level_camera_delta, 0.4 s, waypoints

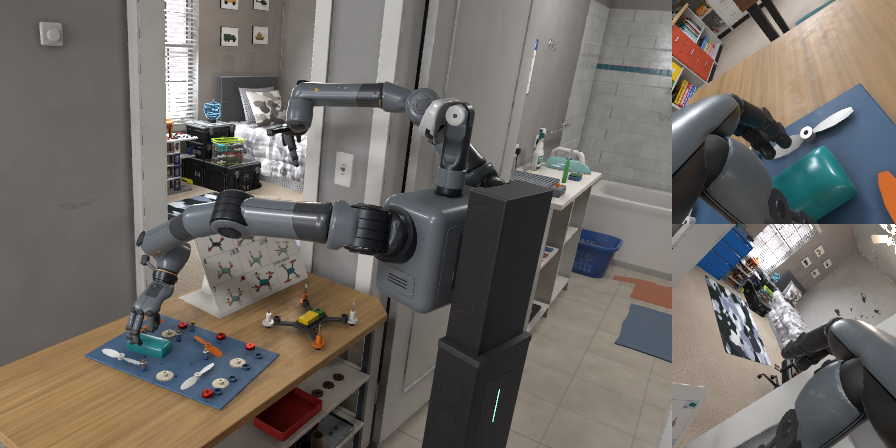R -109 358 1726, 11 90 41, -30 -37 88, 96, tips 17 -13 122, 29 106 123, 6 107 125, -18 107 121. L -433 771 1272, -2 100 0, 29 0 96, 66, tips 17 -5 124, 27 -88 125, 6 -88 124, -13 -41 67. Base. Camera 828, 3 32 95, 100 -8 0

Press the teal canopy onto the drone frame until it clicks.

R500500500t500500500i500500500m500500500r500500500 L500524501t500500500i500500500m500500500r500500500 B500500500
